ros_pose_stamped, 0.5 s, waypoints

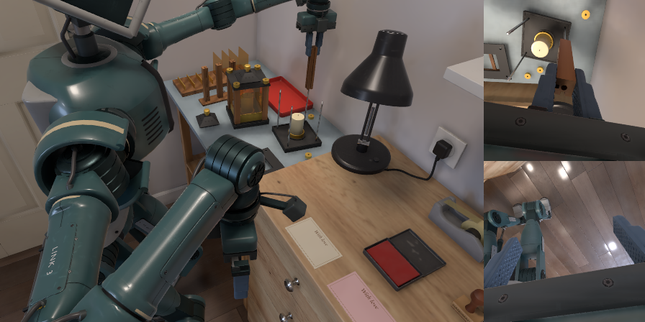R 269 -349 1075, 0 -1 -100, 0 -100 1, 110. L 598 379 1077, 0 -4 -100, 99 15 0, 19. Base. Camera 236 -692 1597, 9 74 -67, 99 -13 0
right_pose: {position: {x: 0.2692, y: -0.3488, z: 1.0754}, orientation: {x: 1.000, y: 0.001, z: -0.002, w: 0.003}}
right_gripper: {position: 0.1100}
left_pose: {position: {x: 0.5982, y: 0.3792, z: 1.0768}, orientation: {x: 0.650, y: 0.759, z: -0.012, w: 0.014}}
left_gripper: {position: 0.0194}
base: {forward: 0.0000, left: 0.0000, turn_left: 0.000}

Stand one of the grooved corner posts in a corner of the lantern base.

left_pose: {position: {x: 0.5970, y: 0.3794, z: 0.9880}, orientation: {x: 0.648, y: 0.761, z: -0.014, w: 0.010}}
left_gripper: {position: 0.0095}
base: {forward: 0.0001, left: 0.0003, turn_left: 0.000}
